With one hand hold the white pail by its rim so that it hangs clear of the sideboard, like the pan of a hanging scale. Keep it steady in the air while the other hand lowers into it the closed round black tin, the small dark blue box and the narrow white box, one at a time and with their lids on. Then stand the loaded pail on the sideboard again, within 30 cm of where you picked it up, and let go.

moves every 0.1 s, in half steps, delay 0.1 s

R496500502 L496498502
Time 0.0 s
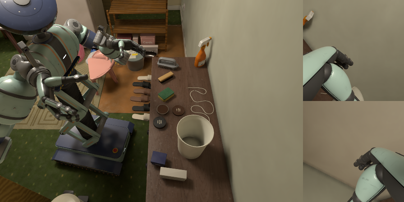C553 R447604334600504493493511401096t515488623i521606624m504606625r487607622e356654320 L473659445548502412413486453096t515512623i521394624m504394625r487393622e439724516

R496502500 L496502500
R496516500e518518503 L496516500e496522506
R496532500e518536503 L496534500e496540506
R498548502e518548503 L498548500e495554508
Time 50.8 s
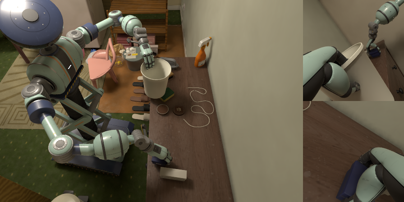C553 R502751348495600502596506473066t516509625i521590626m504590626r488590622e398690335 L488708474515589456470546583000t515460623i522443624m504450625r487449622e427691582

R495418538498492502500
R494418559498488504500
R495418573500484504500e536464532
R493420579500482504500
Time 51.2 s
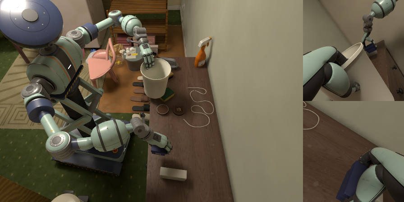C553 R502737355493600501597507478064t515509625i521588626m504588625r488589622e399684336 L488708474515589456470546583000t515460623i522443624m504450625r487449622e427691582

R493420581500482504500
R491420581500484504500
R493422581500484506500
R493422581500482506500t499514499i500493500
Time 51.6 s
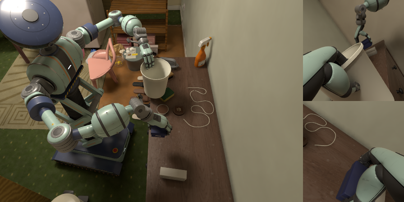C553 R501718373490600500599510492064t515509624i520588626m504588625r488589622e403676340 L488708474515589456470546583000t515460623i522443624m504450625r487449622e427691582

R493422581500482504500
R491422581500482504500e544466557
R493424583500482504500e542462563
R494428585500484504500
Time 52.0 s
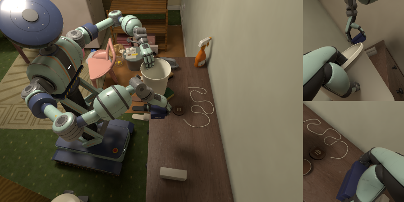C553 R500702390487599499599514505064t515509624i521588625m504588625r488589622e409668348 L488708474515589456470546583000t515460623i522443624m504450625r487449622e427691582

R492436589498482504500
R492440595500482504500
R491450601500482504500
R491460603498482504500
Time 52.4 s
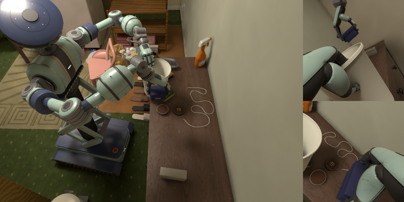C553 R500689409484599497597517518064t515509624i521588625m504588625r488589622e415660360 L488708474515589456470546583000t515460623i522443624m504450625r487449622e427691582

R491472607498480504500
R491482611500480504500e536492596
R489492611500480504500 Lt497482492r501504498
R489500609498482504500
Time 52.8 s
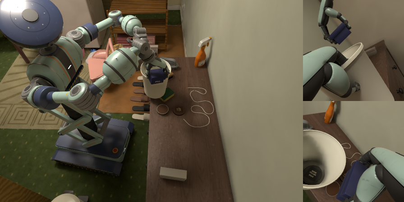C553 R499684431481598493593520532064t515509624i521588625m504588625r488589622e421656376 L488708474515589456470546583000t515460623i522443624m504450625r487449622e427691582

R489508607498484504500
R489514601498484504500
R491514581498486502500
R492510557500492502500
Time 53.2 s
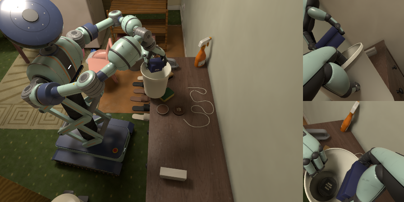C553 R498686453479597489587524542064t515509624i521588625m504588625r488589622e426656393 L488708474515589456470546583000t515460623i522443624m504450624r488450621e427691582

R492504529502496500500
hold
hold
Ri501492500r500499499
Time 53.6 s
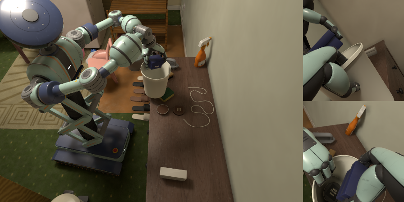C553 R497687458479597489586524545064t515509624i521588625m504588625r488589622e427657400 L488708474515589456470546583000t515460623i522443624m504450624r488450621e427691582

hold
R494502500
R496520500r500497500e507516512
R496542500
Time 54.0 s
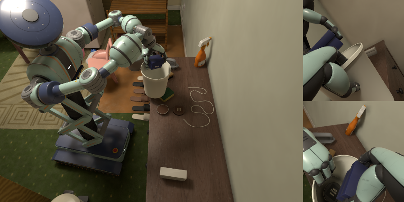C553 R498687458479597489586524545064t514509624i521588625m504588625r488589621e427657399 L488708474515589456470546583000t515460623i522443624m504450624r488450621e427691582

R496562500
R496574500502500500500
R494578500
R492576501
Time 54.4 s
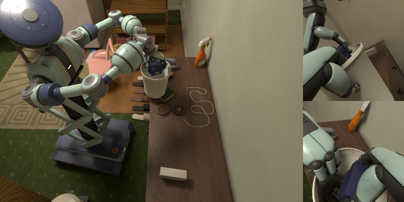C553 R498701458479597490586523545064t514509624i521588625m504588625r488589621e429662395 L488708474515589456470546583000t515460623i522443624m504450624r488450621e427691582

R492576503e512546499
R494576500e510544499
R494576500t501514500e510548501
R494576500e508552501
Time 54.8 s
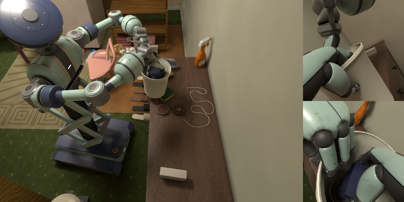C553 R497718458479597490586523545064t514509624i521588625m504588625r488589621e430670391 L488708474515589456470546583000t515460623i522443624m504450624r488450621e427691582

R494562500
R494550500
R494538502
R494530500t501511500i500495501m500497500r500498500
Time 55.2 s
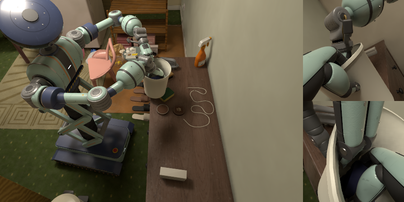C553 R497731458479597490586523545064t515509625i521588625m504588625r488589621e431677389 L488708474515589456470546583000t515460623i522443624m504450624r488450621e427691582

R494516500t500504500i500498500m500499500r500499500 Lt497481492i498511495r500502499
Rt500499500i500500499m500501500r500501500
Ri500500499
Rt500499500i500501500m500501500r500501500
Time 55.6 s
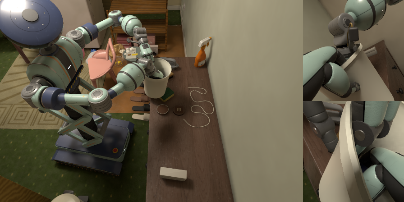C553 R497734458479597490586523545067t515507625i521589625m504589625r488589621e431679389 L488708474515589456470546583000t515460623i520443624m504450624r488450621e427691582

Ri500501501m500501500r500502500
Rt500497500i500503501m500503500r500503500
R496498500t500492500i500506500m500506500r500506500
Rt500490500m500506500
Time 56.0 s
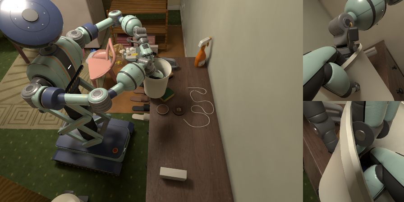C553 R497734458479597490586523545072t515505625i521592626m504592625r488592621e431679389 L488708474515589456470546583000t515460623i519443624m504450624r488450621e427691582

R496498500t500494500
Rm500501500
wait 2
R496474500
R496446500
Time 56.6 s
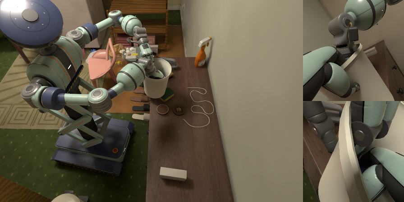C553 R497734458479597490586523545084t515498625i522596625m504596625r488596621e431679389 L488708474515589456470546583000t515460623i519443624m504450624r488450621e427691582

R498418500
R498404500e498462526
R498396500e496456532
R498394500e497458538
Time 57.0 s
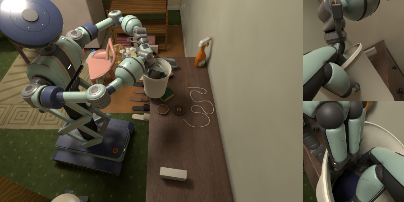C553 R497719458479597490586523545084t515498625i522596625m504596625r488596621e431672390 L488708474515589456470546583000t515460623i519443624m504450624r488450621e427691582

R496396500e497464542
R498396496500502500500i499497500m500498500r500497500e495464544
R500408476502510498500t500504500i499494500m500495500r500494500e494466526
R505424454504520498500t500508500i500494500m500492500
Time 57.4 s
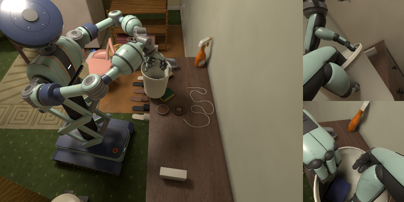C553 R498697458479597490586523545083t515498625i521595625m504596625r488596621e428661395 L488708474515589456470546583000t515460623i519443624m504450624r488450621e427691582

R509454429506530496500t500510500i500494500m500495500r500494500
R510482415506536496500t500504500i500494500m500495500r500494500
R510496409506538496500t500503500m500495500
R510498409508538495500t500499500i500499500m500499500
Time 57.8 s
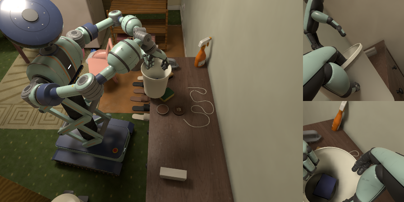C553 R500686445480598498594520528067t515506625i521587625m504589625r488588621e425656387 L488708474515589456470546583000t515460623i519443624m504450624r488450621e427691582

R510500411508538495500t500505500i500497500m500499500 Li501510496
R510502413506538496500t500499500i500499500m500499500e492510462
R510504413506538496500t500502500m500498500e492508468
R510504415506538496500t500504500i500497500m500497500
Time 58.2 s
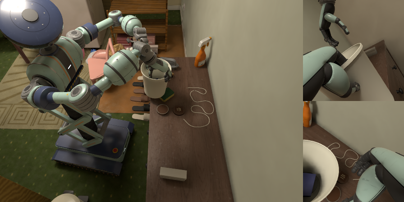C553 R503687426484598508599516501062t515508625i521584625m504586625r488585621e421656374 L488708474515589456470546583000t515460623i521443624m504450624r488450621e427691582

R508510415506538494500t500500499i500501500m500499500
R509514417504538494500t500501500i500499500m500499500
R509520417504538494500t500499500i500502500m500501500
R507524421504538494500
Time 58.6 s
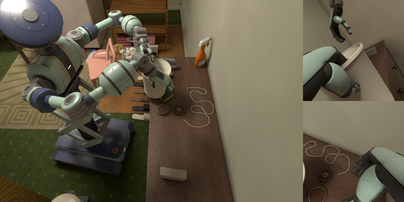C553 R507689408491598515596512474060t515509624i521584625m504584625r488585621e417658364 L488708474515589456470546583000t515460623i521443624m504450624r487449621e427691582

R507528421501538492500e499518484
R507530423501536492500e501518488
R507530425501536492500e503522492
R507536427499538492500e508528495
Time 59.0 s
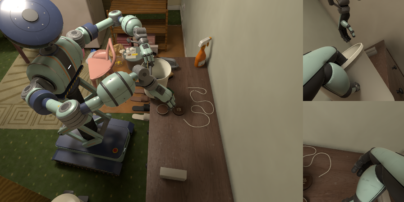C553 R509695392501598518586508449061t515509625i521585625m504585625r488585621e413660357 L488708474515589456470546583000t515460623i521443624m504450624r487449621e427691582

R507540427499538492500e510528497
R507542429499538492500
R507544427499538490500
R505544429499538490500
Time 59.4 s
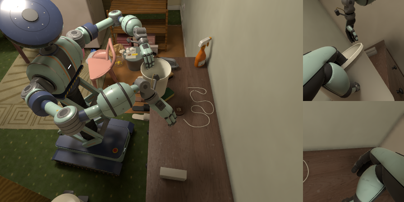C553 R512703376512598517569504427061t515509625i521585625m504585625r488585621e411664352 L488708474515589456470546583000t515460623i521443624m504450624r487449621e427691582

R505544429499538492500
R507542429499538492500
R507544429499538492500e526530522
R505542429499538492500
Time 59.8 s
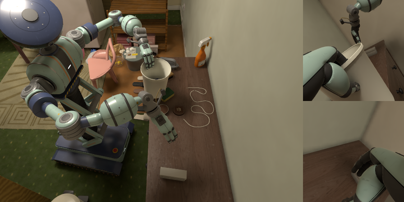C553 R514712362521597512549501413061t515509625i521585625m504585625r488585621e411669350 L488708474515589456470546583000t515460623i521443624m504450624r487449621e427691582

R505542431499538490500
R505544431499538490500
R505544429499538492500
R504542432499538492500
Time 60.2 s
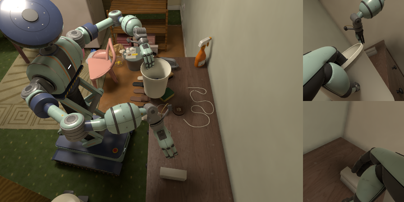C553 R517722345530595504520498402061t515509625i521585625m504585625r488585621e413674351 L488708474515589456470546583000t515460623i521443624m504450624r487449621e427691582

R504542436499538492500
R502540438497536492500
R499532450498528494500
R494522466500520496500
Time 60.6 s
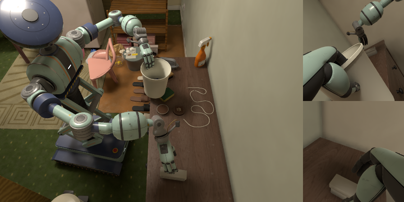C553 R520732330535594494492497400061t515509625i521585625m504585625r488585621e419681357 L488708474515589456470546583000t515460623i521443624m504450624r487449621e427691582

R491510485
R488500499500504498500
hold
hold
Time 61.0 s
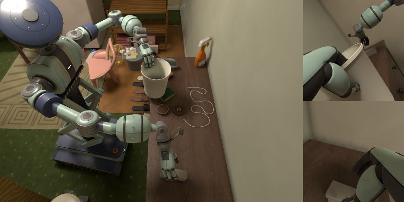C553 R521735325536593491483497402061t515509625i521585625m504585625r488585621e422685362 L488708474515589456470546583000t515460623i521443624m504450624r487449621e427691582

R484518501500500502500t500501500i500498500m500498500r500498500
R480538497500502502500t500502500m500499500r500497500
R478548497500502502500t500507500i500496500m500498500
R480544499t500502500i500498500m500498500
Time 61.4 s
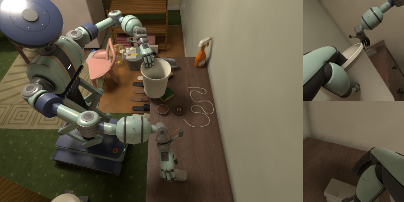C553 R520739324535593491482497402059t515510625i521583625m504584625r488584621e422687362 L488708474515589456470546583000t515460623i521443624m504450624r487449621e427691582

R482544503t500504500i500497500
R484544505t500498500i500501500
R486542505i500501500
R486536505500500500500
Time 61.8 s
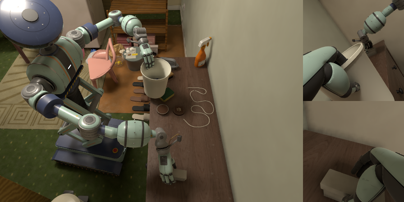C553 R519749323534593491481497402053t515514625i521581625m504582625r488583621e422692362 L488708474515589456470546583000t515460623i521443624m504450624r487449621e427691582

R484520507
hold
hold
Rt500502500i500498500m500498500r500498500
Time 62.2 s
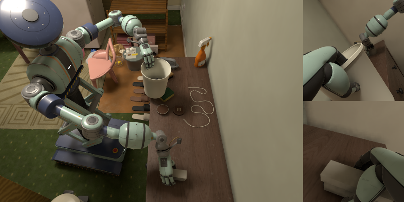C553 R519755324534594491481497402055t515512625i521582625m504582625r488583621e423696364 L488708474515589456470546583000t515460623i521443624m504450624r487449621e427691582

Rt500505500i500495500m500495500r500495500
Rt500508500i500491500m500492500r500492500
Rt500511500i500490500m500490500r500490500
Rt500511500i500489500m500489500r500489500
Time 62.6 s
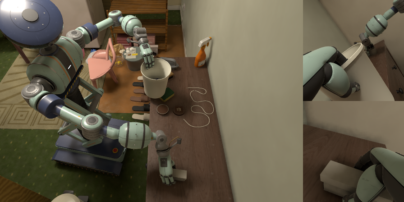C553 R519755324534594491481497402043t515517625i521575625m504576625r488576621e423696364 L488708474515589456470546583000t515460623i521443624m504450624r487449621e427691582

Rt500511500i500489500m500488500r500489500
Rt500505500i500495500m500499500r500494500
Rt500506498i500499499m500500499r499500500
Rt501513496i500497498m500500498r500499500
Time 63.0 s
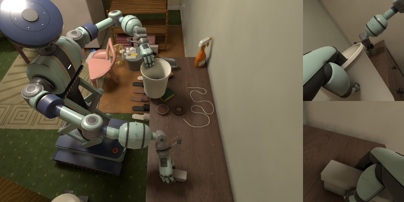C553 R519755324534593491481497402030t515523625i521567626m504568626r488567622e423695364 L488708474515589456470546583000t515460623i521443624m504450624r487449621e427691582

Rt501516495i500494498m500497498
Rt500514496i500492498
Rt500514497i500490498m500494499r500497499
hold
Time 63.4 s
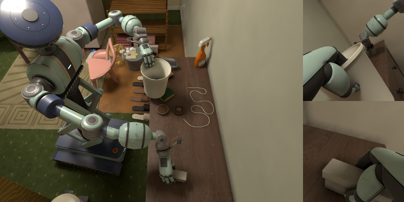C553 R519755324534594491481497402028t516526624i521569625m504569625r488568622e423695364 L488708474515589456470546583000t515460623i521443624m504450624r487449621e427691582

hold
Rt500515496m500496499
hold
hold
R484494505500500500500
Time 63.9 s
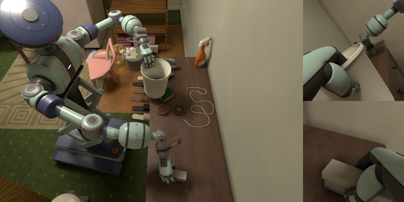C553 R519755324534594491481497402027t516525624i521568625m504568625r487567621e423695364 L488708474515589456470546583000t515460623i521443624m504450624r487449621e427691582

hold
R484494505
hold
hold
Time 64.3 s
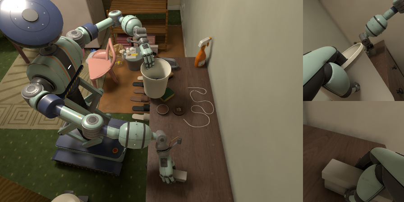C553 R519755323534594491481497402027t516525624i521568625m504568625r487567621e423696364 L488708474515589456470546583000t515460623i521443624m504450624r487449621e427691582

R484472505
R486446507e512482527
R487428513500498498500
R485422523500494498500t499515496
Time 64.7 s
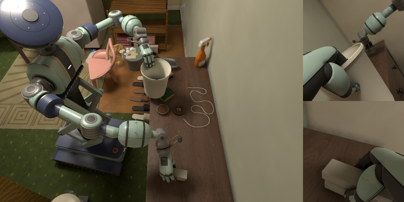C553 R519748324534594491481497402027t516525624i521568625m504568625r487567621e423692363 L488708474515589456470546584000t515460623i521443624m504450624r487449621e427691582

R485422543500486500500
R484424561502480502500
R483426575502476502500
R483430583502474502500e500466504
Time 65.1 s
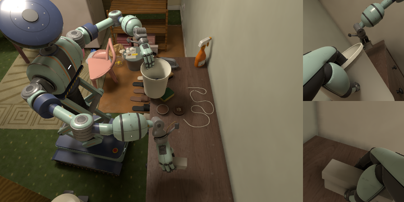C553 R518735332535593494490497401027t515525624i521568625m504568625r487567621e418682356 L488708474515589456470546584000t515460623i521443624m504450624r487449621e427691582

R486432585502474502500
R486430585502474502500
R483432583502474502500
R484430585502474502500
